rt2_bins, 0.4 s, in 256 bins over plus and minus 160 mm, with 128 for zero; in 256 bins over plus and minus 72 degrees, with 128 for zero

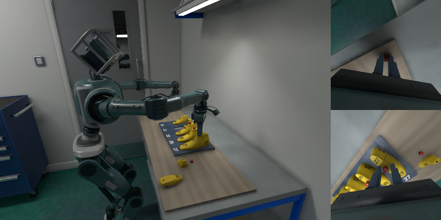R 517 -331 109, 0 0 -100, -63 -78 0, 26. L 631 301 24, 0 0 -100, 70 -71 0, 13. Base. Camera 69 -1115 579, 29 89 -35, 95 -32 -4

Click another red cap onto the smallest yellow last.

0 123 124 149 128 128 126 194 126 120 145 128 128 128 255 128 128 128
